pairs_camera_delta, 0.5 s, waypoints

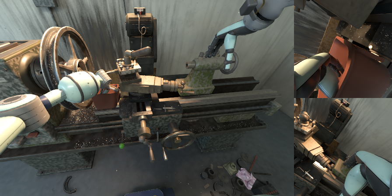R 258 -139 416, 0 75 66, -13 -65 75, 96, tips 15 -12 123, 21 106 124, 4 106 125, -13 107 122. L -294 -6 750, -47 75 47, -2 53 -85, 49, tips 15 -15 124, 21 -79 125, 4 -79 126, -12 -80 122. Camera 517, 0 -75 -66

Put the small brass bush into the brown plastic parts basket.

R: position x=+1 y=+1 z=+1 rotation rx=+0.2 ry=+0.0 rz=+0.0 | L: position x=+0 y=-4 z=-56 rotation rx=-1.3 ry=-2.4 rz=+2.2 grip=+15 thumb thumb_x=+0 thumb_y=+9 thumb_z=+0 index index_x=+0 index_y=-6 index_z=+0 middle middle_x=+0 middle_y=-5 middle_z=+0 ring ring_x=+0 ring_y=-5 ring_z=+0
